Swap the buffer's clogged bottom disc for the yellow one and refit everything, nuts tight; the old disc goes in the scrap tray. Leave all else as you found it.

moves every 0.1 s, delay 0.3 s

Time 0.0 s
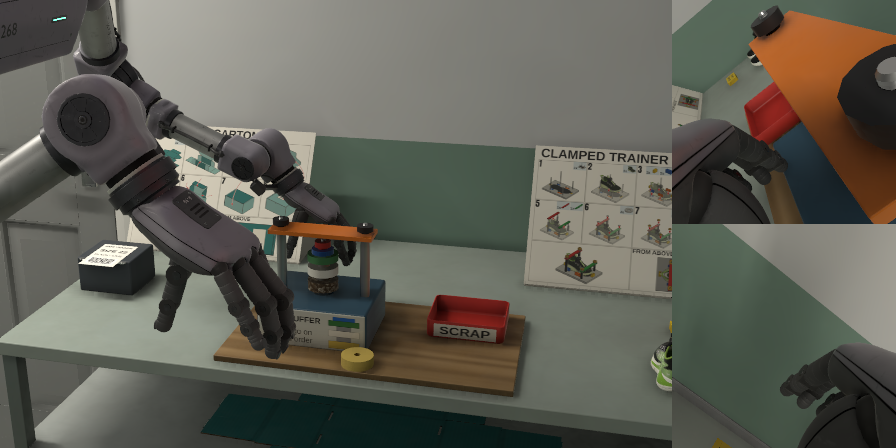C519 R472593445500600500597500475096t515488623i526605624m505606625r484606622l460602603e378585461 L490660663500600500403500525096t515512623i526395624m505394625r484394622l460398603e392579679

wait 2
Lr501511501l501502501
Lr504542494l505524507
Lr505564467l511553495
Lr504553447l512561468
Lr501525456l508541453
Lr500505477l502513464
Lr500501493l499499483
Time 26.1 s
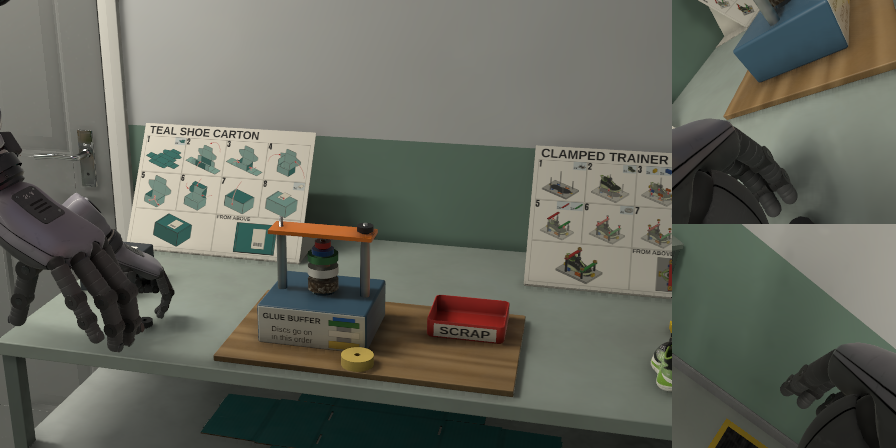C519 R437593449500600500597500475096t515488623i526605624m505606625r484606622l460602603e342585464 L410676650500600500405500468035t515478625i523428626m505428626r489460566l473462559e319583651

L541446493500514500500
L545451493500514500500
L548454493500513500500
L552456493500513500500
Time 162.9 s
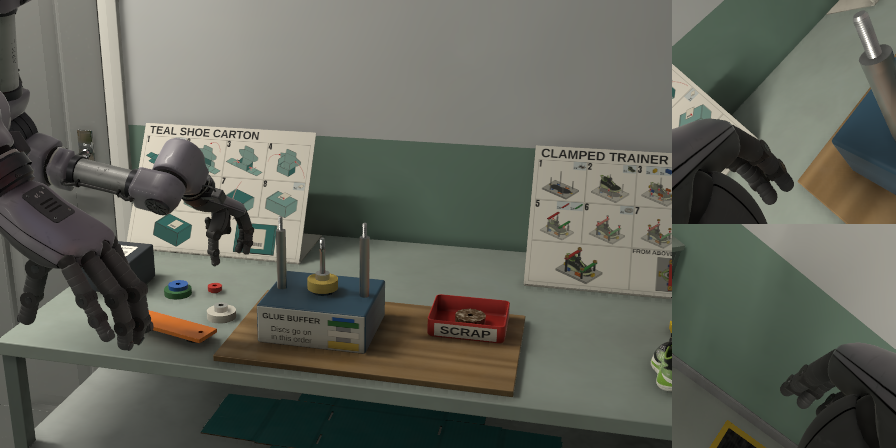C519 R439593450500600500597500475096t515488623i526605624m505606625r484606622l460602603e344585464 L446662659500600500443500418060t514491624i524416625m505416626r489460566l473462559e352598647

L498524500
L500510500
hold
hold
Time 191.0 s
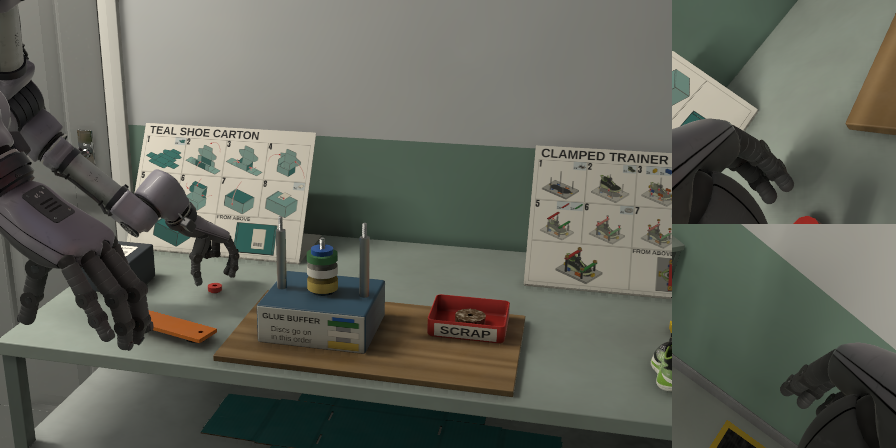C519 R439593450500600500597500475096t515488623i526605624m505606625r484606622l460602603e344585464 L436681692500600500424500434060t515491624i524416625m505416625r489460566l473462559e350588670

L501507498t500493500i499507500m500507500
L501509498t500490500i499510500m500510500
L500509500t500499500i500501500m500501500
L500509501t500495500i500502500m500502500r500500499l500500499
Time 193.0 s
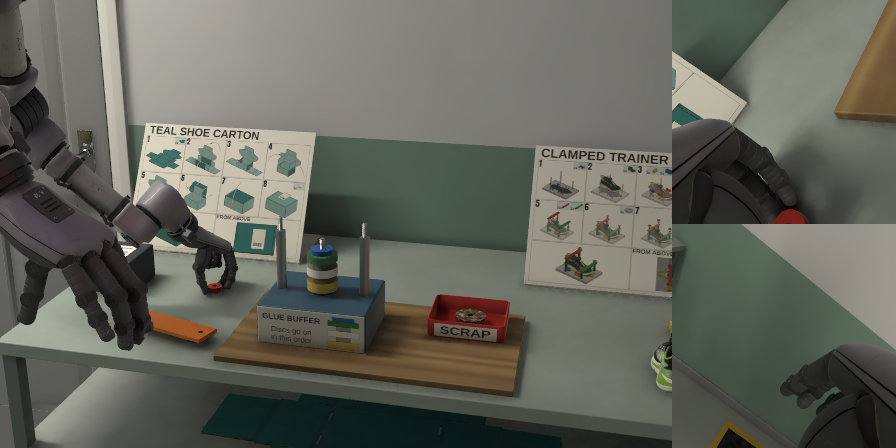C519 R439593450500600500597500475096t515488623i526605624m505606625r484606622l460602603e344585464 L436687691500600500424500435029t515477624i523429625m505437626r489460566l473462560e353590666

Lt501491498i500504499r500500497l500500497
L500498500m500503498
L500490500t500494499i500503500m500506498r500500497
L501480499i500502500m500507497r500500497l500500498
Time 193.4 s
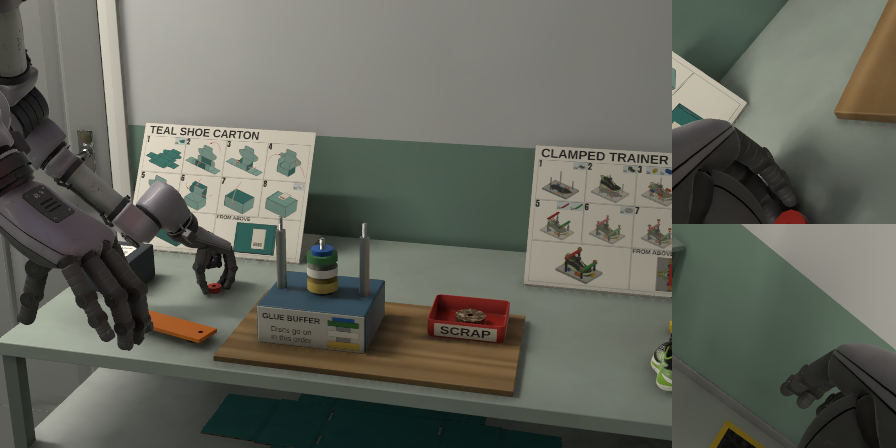C519 R439593450500600500597500475096t515488623i526605624m505606625r484606622l460602603e344585464 L436687691500600500424500435025t515475624i522432625m505437626r489460565l473462559e353590666

L507469495r500500497l500500498
L514460488500501500500t500493499m500507498r500500497l500500498
L521455481t500492499i500502500m500507498r500500497l500500498
L524454477500501500500t500490498l500499498
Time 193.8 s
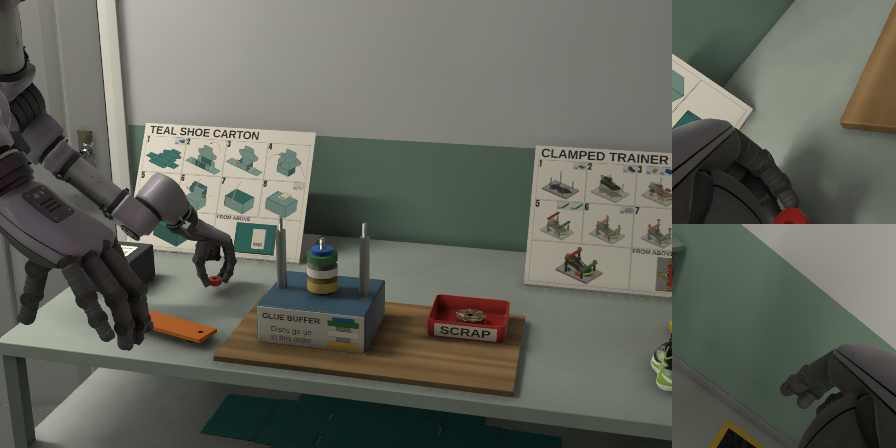C519 R439593450500600500597500475096t515488623i526605624m505606625r484606622l460602603e344585464 L437679690500600500424500435023t515474624i522435625m505437625r489460561l473462556e350587670

L528455474500501500500t500488497i500503499m500509496r500499498l500499498
L530456474500502500500t500487497i500504499r500499498l500499498
L531458473t500486496m500510495l500499498
L532458471500502500500i500504499m500510496r500499499
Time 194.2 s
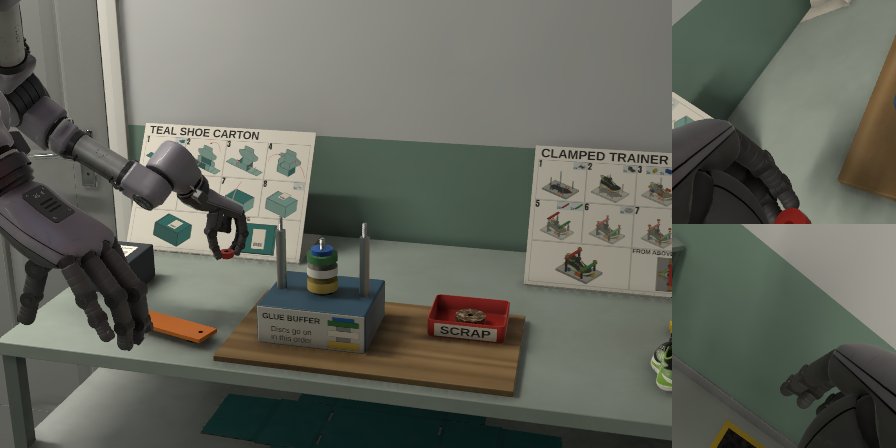C519 R439593450500600500597500475096t515488623i526605624m505606625r484606622l460602603e344585464 L448658680500600500423500436022t515473624i522435625m505438626r488460558l473461553e351585675

L533459469l500499499
L533461469r500499499
L534463469500501500500
L535465468500502500500
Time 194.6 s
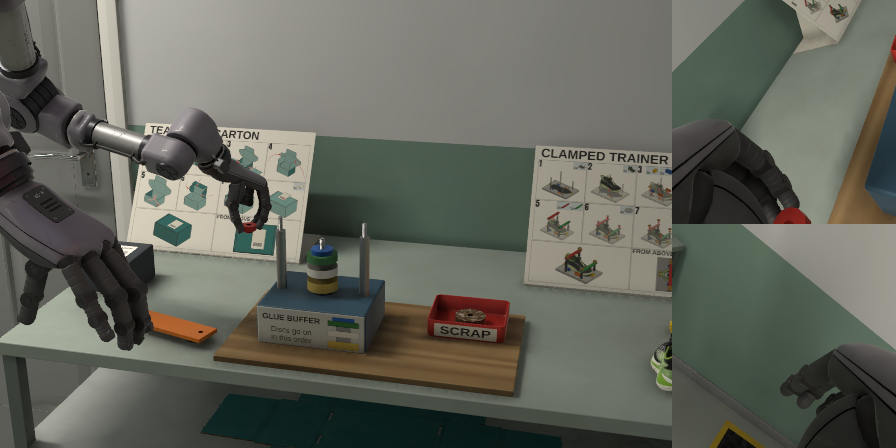C519 R439593450500600500597500475096t515488623i526605624m505606625r484606622l460602603e344585464 L460643670500600500421501438022t515473624i522435625m505438626r488459557l472460551e360589671

L538468466500502500500t500491498i500502499m500508497r500499499
L538473465
L540481463500501500500r500499500
L538493465500502500500
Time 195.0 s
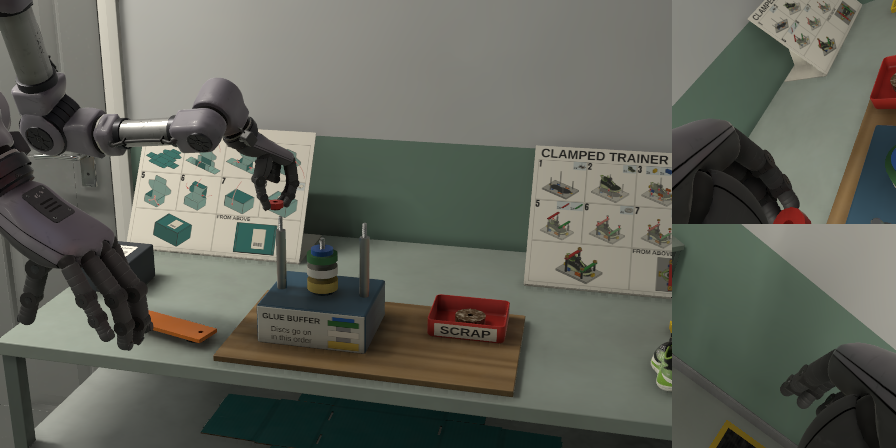C519 R439593450500600500597500475096t515488623i526605624m505606625r484606622l460602603e344585465 L474629657500600500420501440022t515473624i522435625m505438626r488458556l472460551e375596656

L530513472
L520530482500501500500t500490498
L510534491t500488497i500503499m500509496
L504529497t500486497m500510496
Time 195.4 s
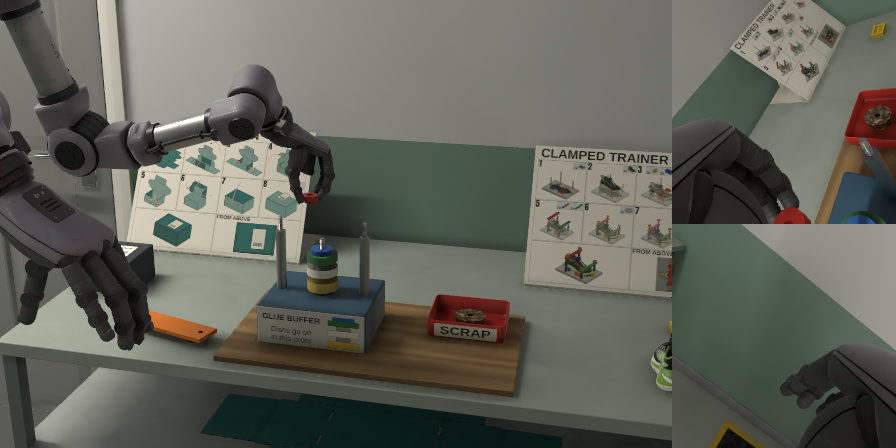C519 R439593450500600500597500475096t515488623i526605624m505606625r484606622l460602603e344585465 L490626643500600500419500441022t515474624i522435624m505438626r488457556l472460551e391599636

L500517500t500485496i500504499
Lt501485496m500511495
hold
hold
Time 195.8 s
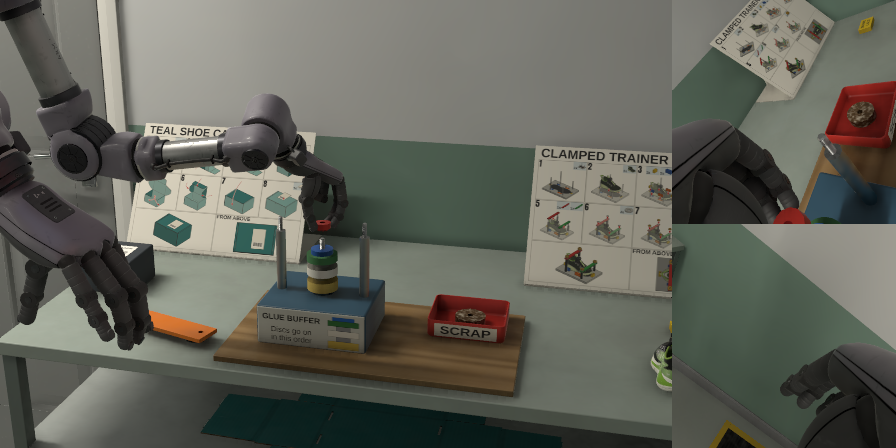C519 R439593450500600500597500475096t515488623i526605624m505606625r484606622l460602603e344585464 L493637641500600500419500442022t514473624i522435624m505438626r488457556l472460551e392599632

hold
L500502500
L500504500
L499505500
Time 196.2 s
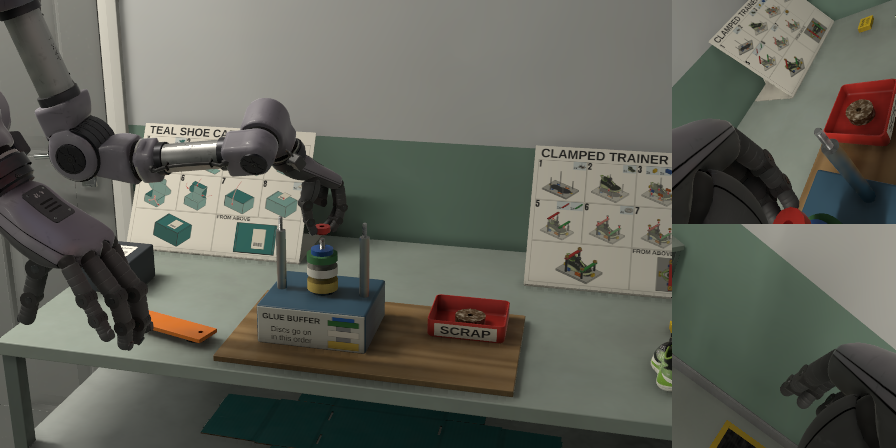C519 R439593450500600500597500475096t515488623i526605624m505606625r484606622l460602603e344585464 L493637641500600500419500441021t515473624i522435624m505438625r488457556l472460551e391599632

L499504501
L500504501
L501503500
L500503500
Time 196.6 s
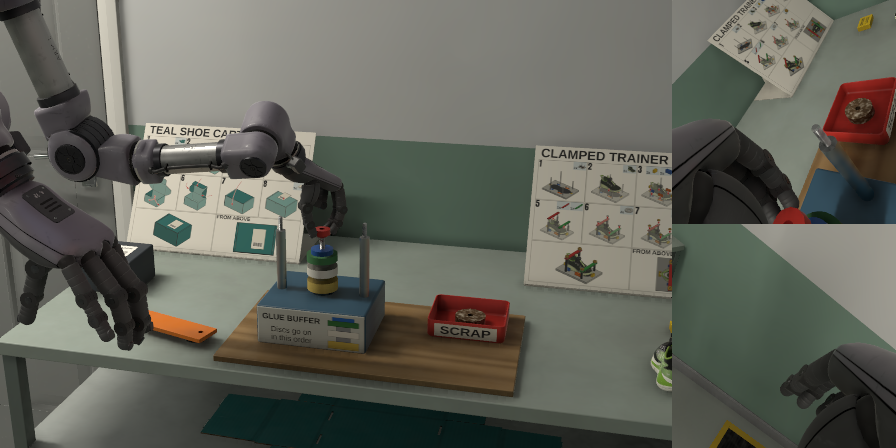C519 R439593450500600500597500475096t515488623i526605624m505606625r484606622l460602603e344585464 L492639641500600500419500441021t515473624i522435624m505438625r488457556l472460551e391599632

L500503500
L500504500
L500505500
L500505500
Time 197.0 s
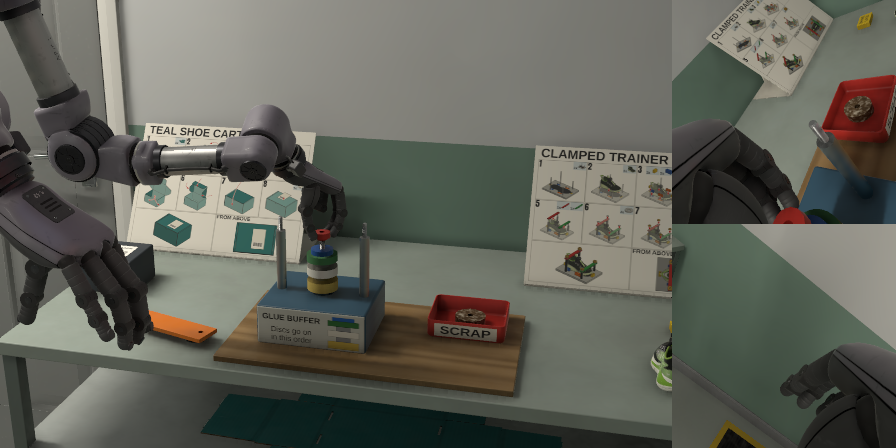C519 R439593450500600500597500475096t515488623i526605624m505606625r484606622l460602603e344585464 L492640641500600500419500441021t515473624i522435624m505438625r488457556l472460551e391599632

L500506500
L500505500
L500505500
hold
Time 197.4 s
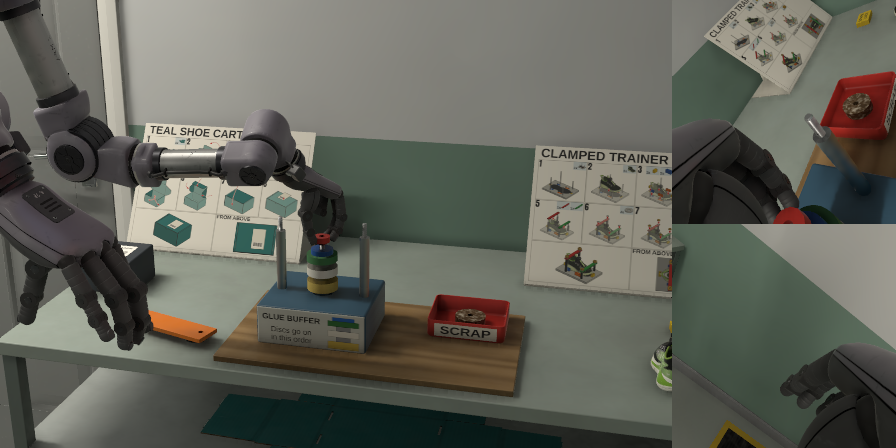C519 R439593450500600500597500475096t515488623i526605624m505606625r484606622l460602603e344585464 L492642641500600500419500441021t515473624i522435624m505438625r488457556l472460551e391599632

L500500500
hold
hold
hold
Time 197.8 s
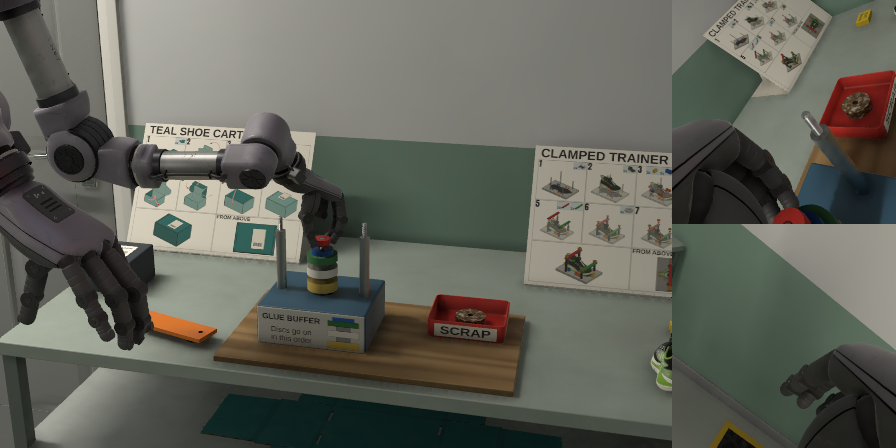C519 R439593450500600500597500475096t515488623i526605624m505606625r484606622l460602603e344585464 L493643641500600500419500441021t515474624i522436624m505438625r488457556l472460551e391599632

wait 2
Lt500490498i500502500m500507498
Lt500498500i500501500m500502500
Lt500501500i500499500m500499500
hold
Lt500501500i500499500
Li500499500m500499500
Lt500503500i500496500m500496500
hold
Li500498500
Lt501500500i500499501m500496500r500502504l500501504
L500499495t500499500i500499501m500496500r500501505
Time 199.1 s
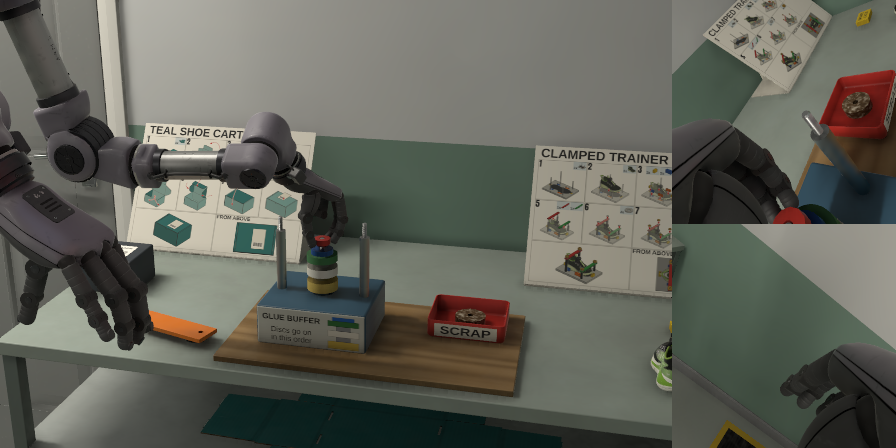C519 R439593450500600500597500475096t515488623i526605624m505606625r484606622l460602603e344585464 L493643641500600500419500441030t514478624i522432624m505434625r488457556l472460551e391599632

L498498481t500499500r500501505l500501504
L502497475i500499500r500501506l500501504
L517499492i500499500l500501504
L523500517m500505498
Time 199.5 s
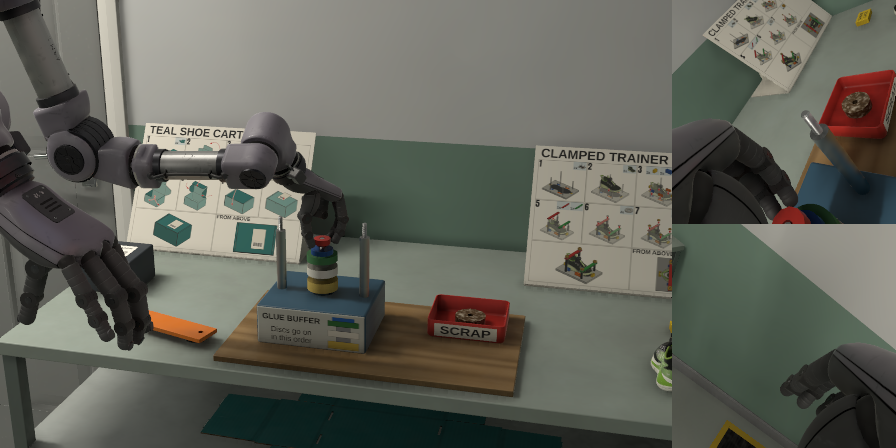C519 R439593450500600500597500475096t515488623i526605624m505606625r484606622l460602603e344585464 L493643640500600500419500441033t515478624i523430625m505430625r488458560l473461555e391599629

L505499539m500502499r500501502
L478500537
L460503515
L464502492t490493499
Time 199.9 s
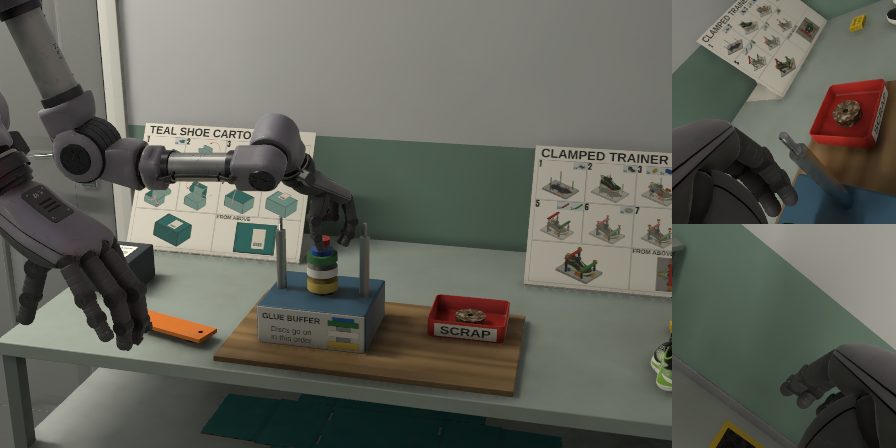C519 R439593450500600500597500475096t515488623i526605624m505606625r484606622l460602603e344585464 L499642640500600500419500441033t515478624i523429625m505429625r489459565l473462559e396598632

L495500464t496495499
L522500460t499499500
L537501482i499510499
L530502510i499507499m500507499
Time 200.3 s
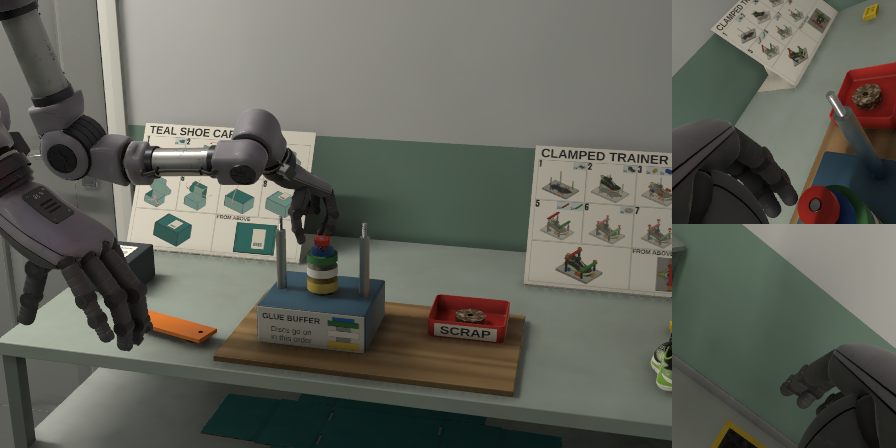C519 R439594450500600500597500476096t515488623i526605624m505606625r484606622l460602603e345585464 L487642641500600501419501441038t515478624i524420626m505429625r489460566l473462559e386600632

L505500538i500501500
L479500539l500500501
L462501514
L468500490t493489499
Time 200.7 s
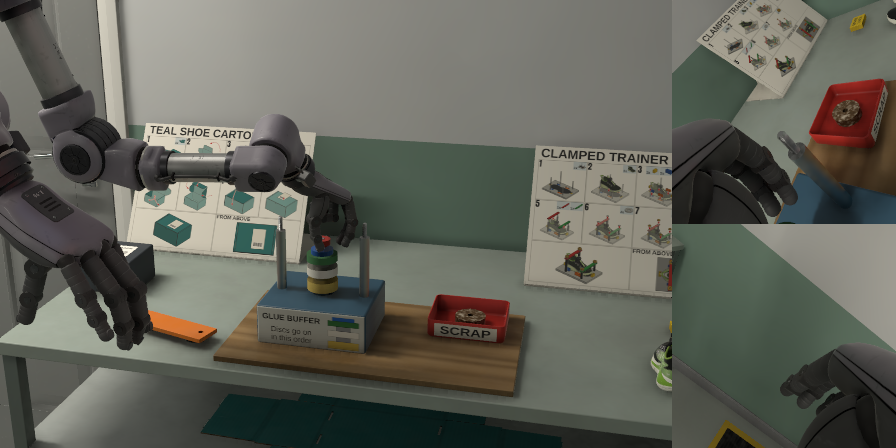C519 R439593450500600500597500475096t515488623i526605624m505606625r484606622l460602603e344585464 L499642640500600500419500441034t516478625i523430625m505429625r489460566l473462559e396598632

L495500462t498496499
L521501461t500499500
L537501482i499510499
L530502510i499506499
